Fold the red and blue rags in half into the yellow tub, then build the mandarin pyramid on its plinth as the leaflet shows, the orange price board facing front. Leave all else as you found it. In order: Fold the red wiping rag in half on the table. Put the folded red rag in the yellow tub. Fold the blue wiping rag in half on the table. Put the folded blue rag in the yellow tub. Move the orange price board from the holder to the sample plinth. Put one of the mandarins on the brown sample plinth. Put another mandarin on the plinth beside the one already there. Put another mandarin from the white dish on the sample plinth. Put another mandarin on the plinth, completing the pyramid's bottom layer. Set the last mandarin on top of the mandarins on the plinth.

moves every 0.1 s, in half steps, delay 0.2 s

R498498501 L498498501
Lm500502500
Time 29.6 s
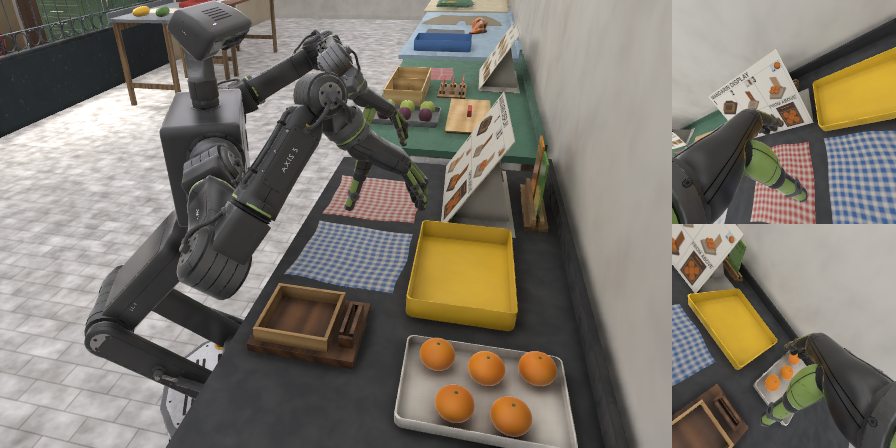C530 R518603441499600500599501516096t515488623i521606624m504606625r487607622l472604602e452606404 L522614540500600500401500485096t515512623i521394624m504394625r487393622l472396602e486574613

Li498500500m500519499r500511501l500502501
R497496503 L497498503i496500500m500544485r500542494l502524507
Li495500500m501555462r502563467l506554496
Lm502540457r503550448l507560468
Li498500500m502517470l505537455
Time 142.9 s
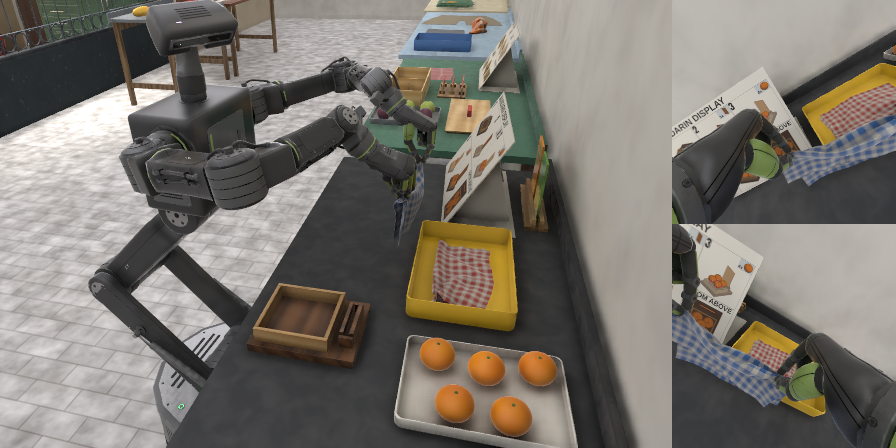C530 R535634504518597513596485477000t516539624i516554625m506545563r490543556l479541551e455590441 L552629548510597480404515523000t516463623i517450623m507455563r490457556l478458551e501598637

R475548505500500503500t500508497i501492497m500501499 L467548506501500502500
R469544507501500504500t499507498i500493498m500501500 L459546510500500503500
R467544506502500506500 L456544510501500504500
R467540506502500506500m500500501 L456542510502500506500
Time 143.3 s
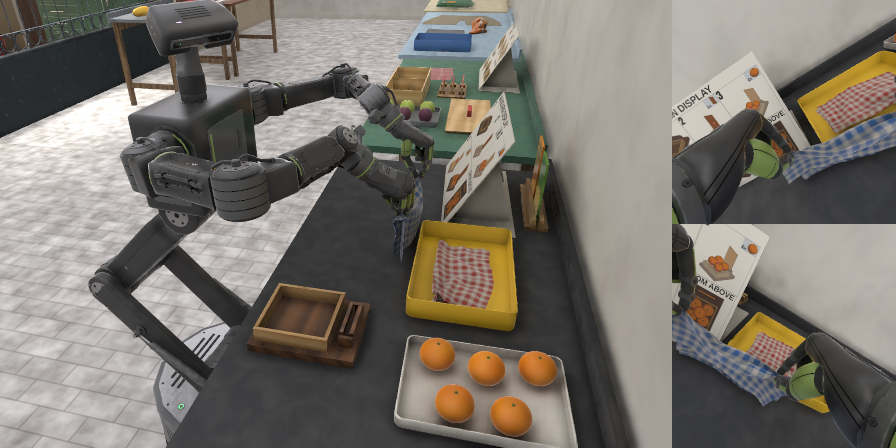C530 R532645505518598513596486477000t516539624i517554625m506545562r490543556l478542551e456595440 L548640548509598480404514523000t516463623i517450623m507455563r490457556l478458551e501603638

R467536506502500506500i501492497l500499500 L455542508501500507500
R465534508502500506500t500508497 L454542509501500507500
R465536508502500506500 L454540509502500506500
R465534508501500504500r499500500 L456540510502500506500e493506508
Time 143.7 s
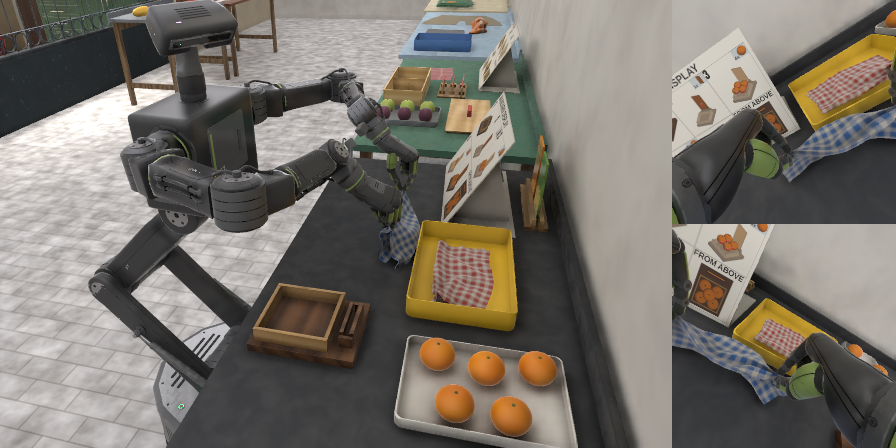C530 R525654507513598515597491476000t516539624i516554625m506545563r490543556l478542551e455600439 L539650551505598481403510523000t516463623i517450623m507455563r490457556l478458551e499607642

R464532506499500506500 L459538510502500506500
R464532506499500506500 L459536507502500506500
R467532506502500506500 L459536507501500504500
R465532508502500506500 L461536509501500504500
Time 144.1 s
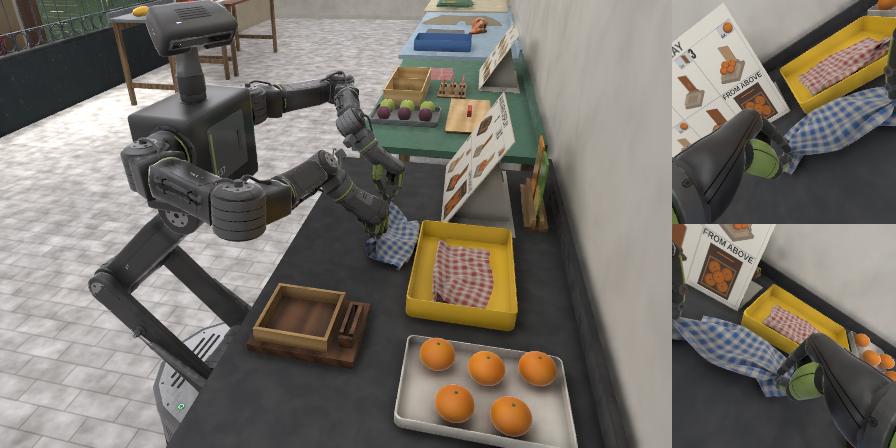C530 R517662509509598515597495476000t516538624i516553625m506545563r490543556l478541551e455604438 L530659553501598482403505523000t516463623i517450623m507455563r490457556l478458551e497609644

R465530508501500504500 L464536509502500506500
R469528507501500504500 L467532506
R475522505 L471526505500500503500
R484512503 L481514502
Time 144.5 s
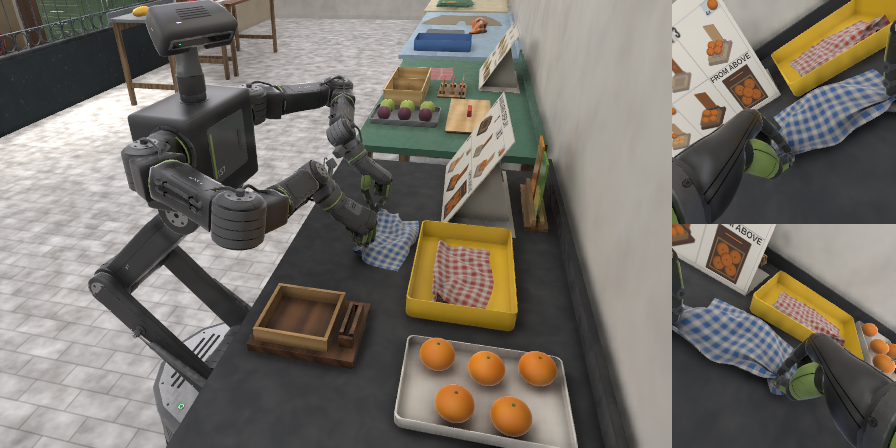C530 R510669510505599516597499476000t516538624i516553625m506545563r489543556l478541551e454608437 L521668555497599483403501523000t516463623i517450623m507455563r490457556l478458551e495613646

hold
hold
hold
hold
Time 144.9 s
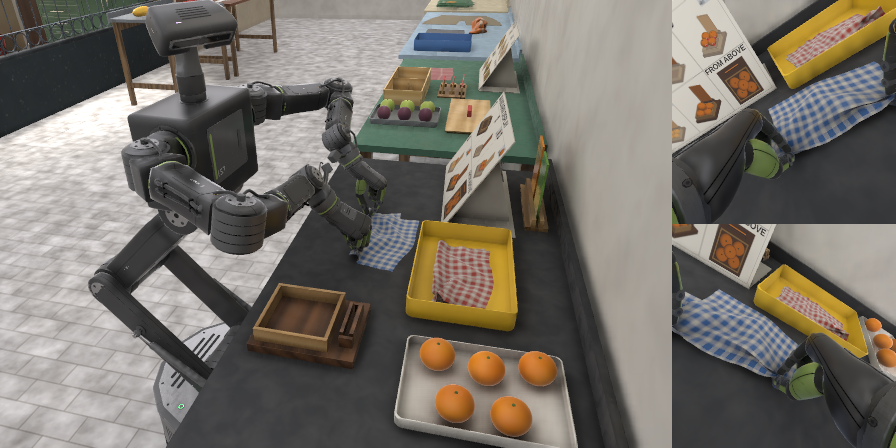C530 R507672511505599516597499476000t516538624i516553625m506545563r489543556l478541551e454610437 L519671555496598483403500523000t516463623i517450623m507455563r490457556l478458551e495615646

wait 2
Lt500489497i501508497m500500501r500500501l500500501
Lt499502500i499494501m500501505r500501502l501501503
Lt499517501i498478502m499501510r500501505l501502507
Lt499522501i498474502m499500506r500502505l500502505
Li499479501m500500503
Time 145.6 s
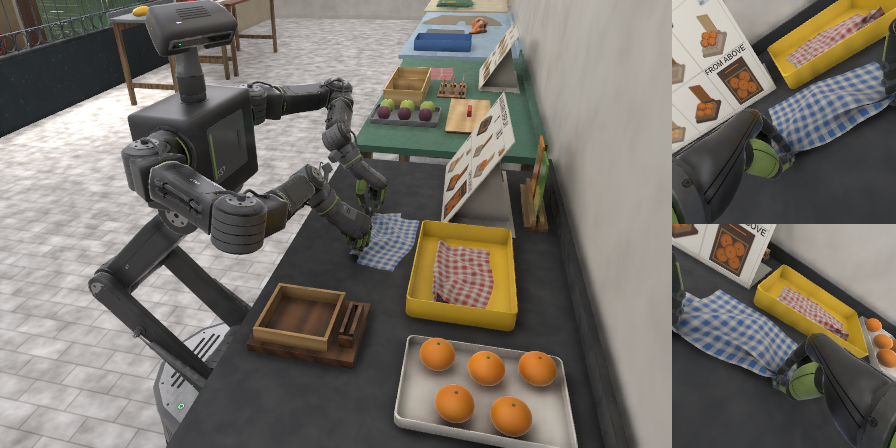C530 R507671511505599516597499476000t516538624i516553625m506545563r489543556l478541551e454610437 L519671555496598483403500523000t516463623i517447624m507456566r490458558l479459553e495615646

Lm500500502r500500502l500500502
Lm500500503r500500502
L498498501m500500503r500500502l501500502
Lr500500502
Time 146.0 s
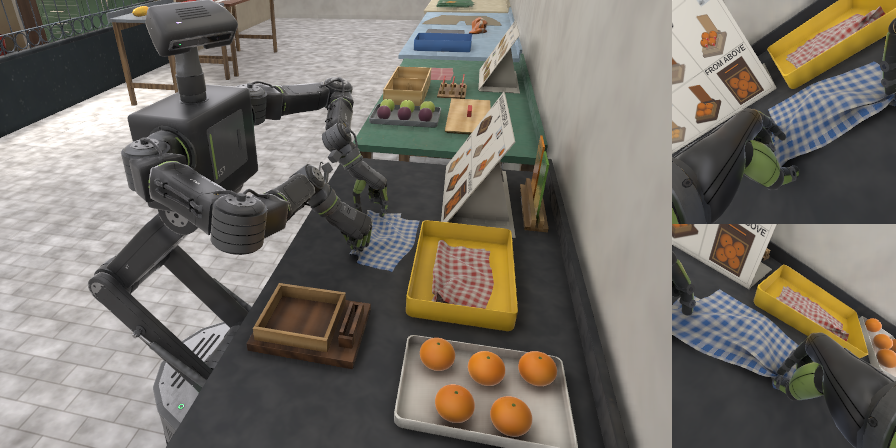C530 R507671511505599516597499476000t516538624i516553625m506545563r489543556l478541551e454610437 L519671555496598483403500523030t515484624i515422626m506456572r490459562l478461558e495615646

Lr500500502
Ll500500501
Lr500501501
Lr500501501
hold
L500488500
L503472500
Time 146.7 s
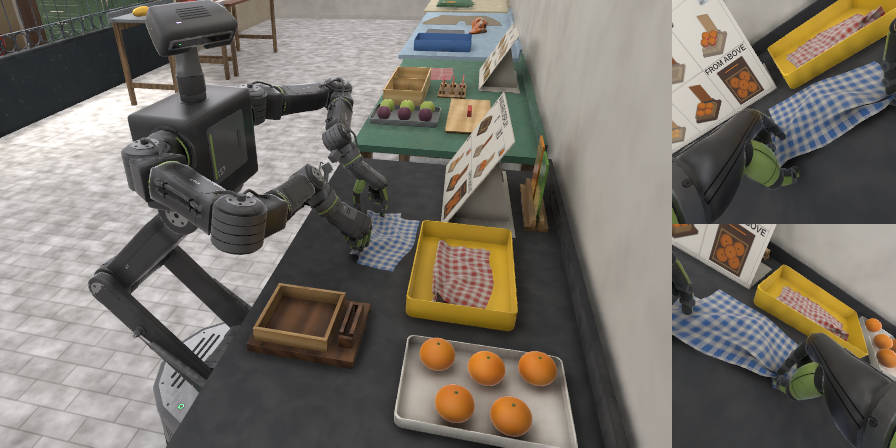C530 R507671511505599516597499476000t516538624i516553625m506545563r489543556l478541551e454610437 L519671556496598483403500523031t515485624i515421626m506456574r490459566l479461560e495615647

L504454502
L507442505
L507444505
L504456502503502500500
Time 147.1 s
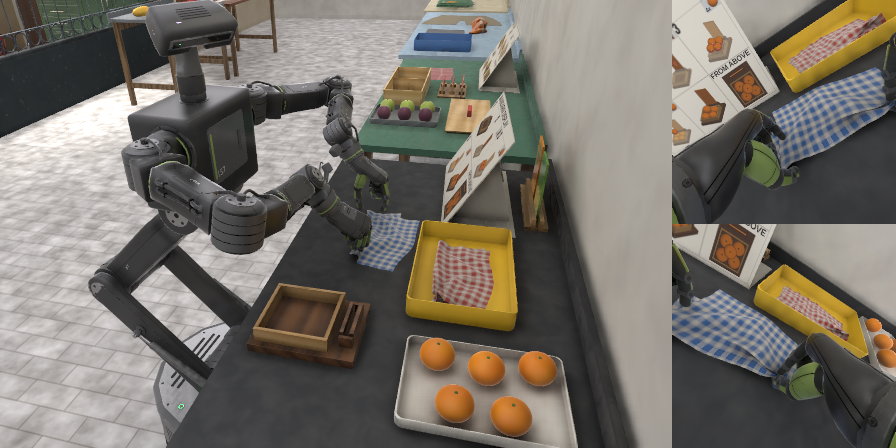C530 R507671511505599516597499476000t516538624i516553625m506545563r489543556l478541551e454610437 L520665556496598483403500523031t515485624i515421626m506456574r490460566l479461560e494612647

L502472499e503482500
L502486499500500500500
L500494500
hold
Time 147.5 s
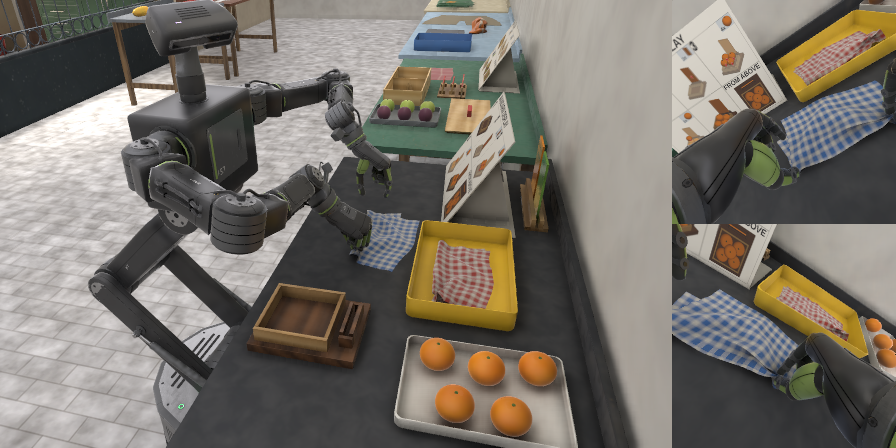C530 R507671511505599516597499476000t516538624i516553625m506545563r489543556l478541551e454610437 L521656557496599484403500524031t515485624i515421626m506456574r490460566l479461560e494608648

hold
L513502494502504506500
L534508491504508512500
L554514484507512518500
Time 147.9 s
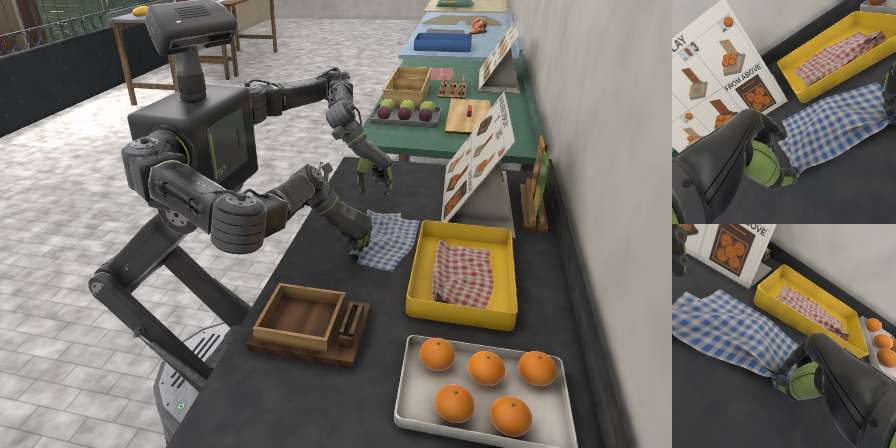C530 R507671511505599516597499476000t516538624i516553625m506545563r489543556l478541551e454610437 L521656557495599484403499524031t515485624i515421626m506456574r490460566l479461560e494608648

L567518481508514522500
L572520480507514525500
L566520483509514524500
L550522488505512516500
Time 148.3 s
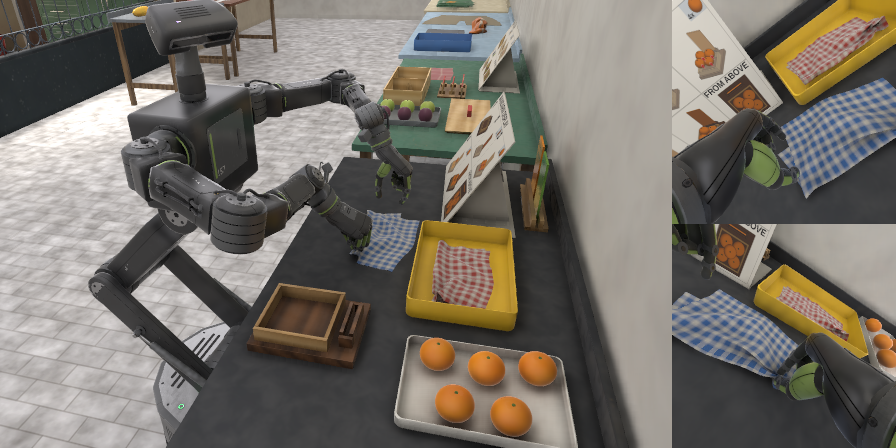C530 R508672511505599516597499476000t516538624i516553625m506545563r489543556l478541551e454610437 L534659554479597490407483533031t515485624i515421626m506456574r490460566l479461560e498608642

L528526493503506510500e516502472
L512528498503502503500e509504482
L503528500
L497528500
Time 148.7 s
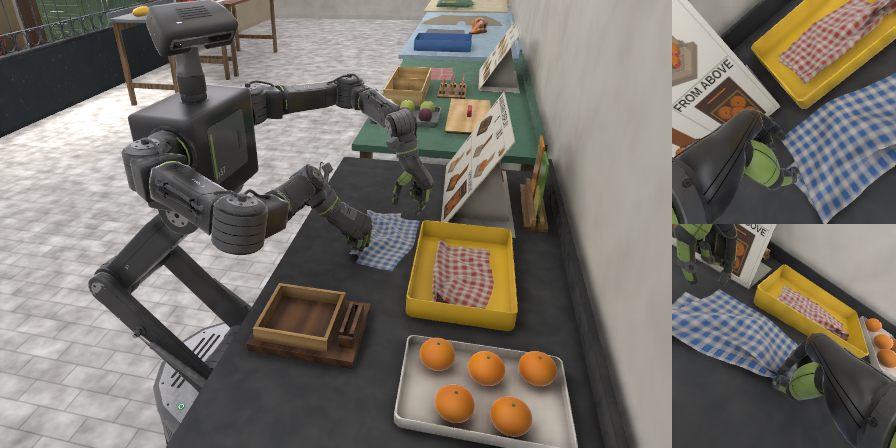C530 R508672511505599516597499476000t516538624i516553625m506545563r489543556l478541551e454610437 L543665551466594496413470538031t515485624i515421626m506456574r490460566l479461560e504609633

L497526500
L499514498
hold
Li500499500
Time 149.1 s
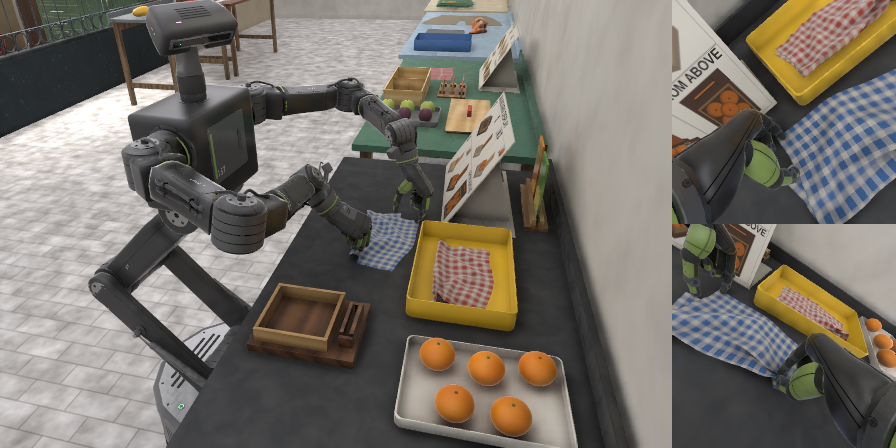C530 R507671511505599516597499476000t516538624i516553625m506545563r489543556l478541551e454610437 L544671551467594496412471538030t515485624i515422625m506456574r490460566l479461560e504611632

hold
Li500498500
L496502501
L494500502
L489500506i500497500
L484500513
L480502516
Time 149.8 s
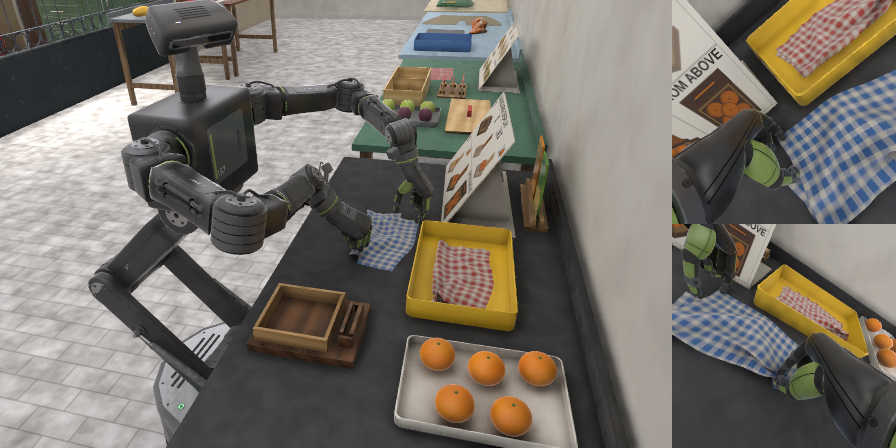C530 R507671511505599516597499476000t516538624i516553625m506545563r489543556l478541551e454610437 L544671551468594495412472538030t515485624i515422625m506456574r490460566l479461560e504611633

L480502519
L480502519i499503500
L480502516
L481502518i499504501
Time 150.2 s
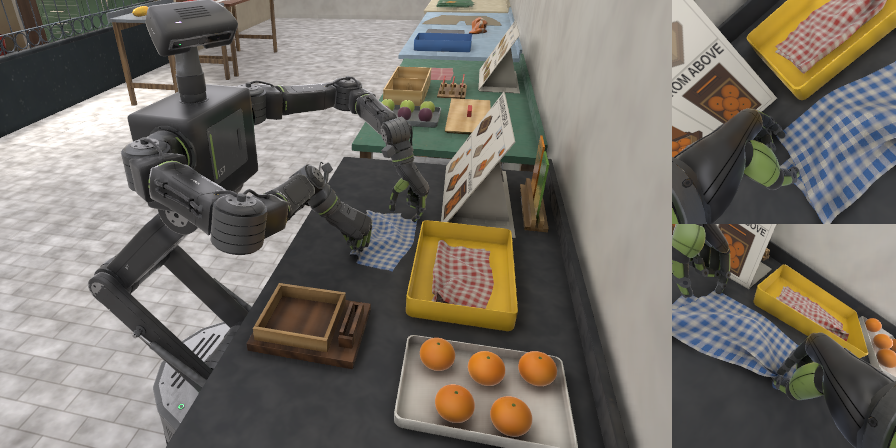C530 R507671511505599516597499476000t516538624i516553625m506545563r489543556l478541551e454610437 L541670554468595495412472539033t515485624i515418625m506456574r490460566l479461560e502611636

L481502518i500505501
L481502518i500505500
L480504516i500505500
L480502516
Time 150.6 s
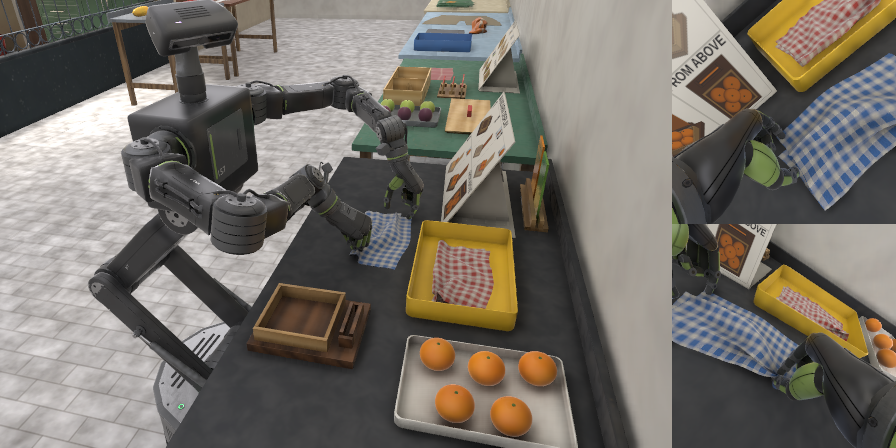C530 R507671511505599516597499476000t516538624i516553625m506545563r489543556l478541551e454610437 L538670557468595495412472539032t515485624i515419626m506456574r490460566l479461560e500611640

L481498515i500504500
L488482510i500503499
L494462502
L496448498499498498500i500498500
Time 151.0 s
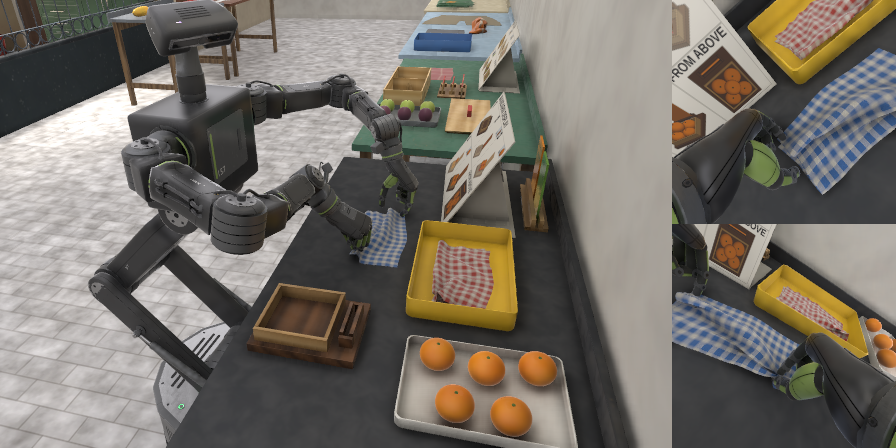C530 R507671511505599516597499476000t516538624i516553625m506545563r489543556l478541551e454610437 L534671561468595495412472538030t515485624i515423626m506456574r490460566l479461560e497611643

L489448496498496494500i500497500
L479458494496492485500e492480512
L468468492494486477500
L461472490491484474500
